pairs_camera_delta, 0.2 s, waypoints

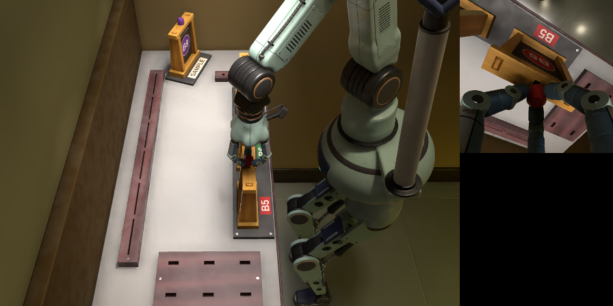R 45 14 1161, 0 66 75, 0 75 -66, 18, tips 0 -17 147, 15 9 146, -13 7 146. Base. Camera 1095, -1 -66 -75

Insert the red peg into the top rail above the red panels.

position x=+0 y=+2 z=+2 rotation rx=+0.8 ry=-0.4 rz=+0.3 grip=-15 thumb thumb_x=+0 thumb_y=+10 thumb_z=-5 index index_x=-12 index_y=-9 index_z=-6 middle middle_x=+10 middle_y=-6 middle_z=-6 | base forward=+0 left=+0 turn_left=+0.0
